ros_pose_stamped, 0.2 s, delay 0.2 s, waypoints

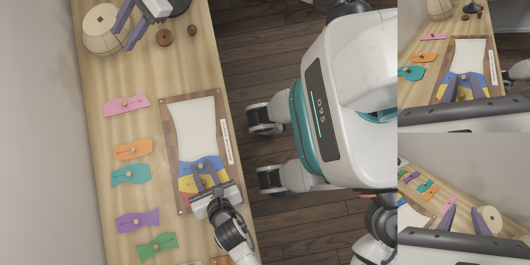R 553 -293 204, 60 31 -74, 46 -89 0, 46. L 402 57 30, 17 -68 -71, -97 -25 1, 32. Base. Camera 409 109 1039, -2 -15 -99, -99 15 -1
right_pose: {position: {x: 0.5528, y: -0.2925, z: 0.2044}, orientation: {x: -0.907, y: -0.221, z: -0.350, w: 0.084}}
right_gripper: {position: 0.0461}
left_pose: {position: {x: 0.4024, y: 0.0572, z: 0.0300}, orientation: {x: 0.731, y: -0.567, z: 0.296, w: 0.236}}
left_gripper: {position: 0.0323}
base: {forward: 0.0000, left: 0.0000, turn_left: 0.000}

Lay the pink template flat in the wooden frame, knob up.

right_pose: {position: {x: 0.5579, y: -0.2792, z: 0.1924}, orientation: {x: -0.920, y: -0.157, z: -0.354, w: 0.059}}
left_pose: {position: {x: 0.4118, y: 0.0611, z: 0.0659}, orientation: {x: 0.731, y: -0.567, z: 0.296, w: 0.236}}
base: {forward: -0.0002, left: 0.0000, turn_left: 0.000}
